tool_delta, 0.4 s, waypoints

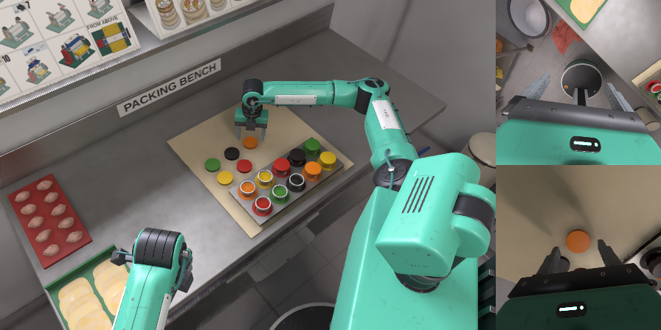R 40 1032 914, 0 100 -1, 100 0 -9, 75. L -133 822 277, 0 100 0, 35 0 94, 110. Base. Camera 1083, 2 80 60, 100 -3 0

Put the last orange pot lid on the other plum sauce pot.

R500500527500500500500 L500500500
